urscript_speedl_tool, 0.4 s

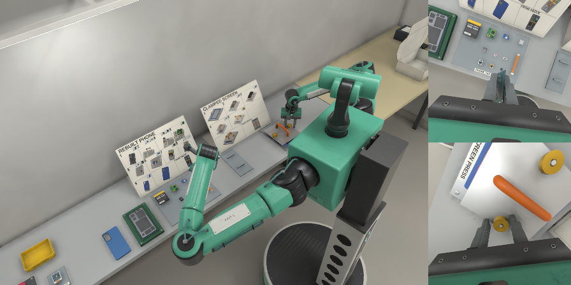R 319 1314 1397, 1 100 0, -99 1 16, 37. L -175 1121 924, -29 91 29, 71 0 71, 11. Base. Camera 1357, -7 71 70, 100 9 0

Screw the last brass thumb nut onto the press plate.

speedl(in_tool([0.001, 0.000, 0.002, 0.00, 0.00, 0.45]), a=5) # right
rq_move(255) # right
speedl(in_tool([0.000, -0.001, 0.001, 0.00, 0.00, 0.00]), a=5) # left
rq_move(232) # left
set_base([0.000, 0.000, 0.000])
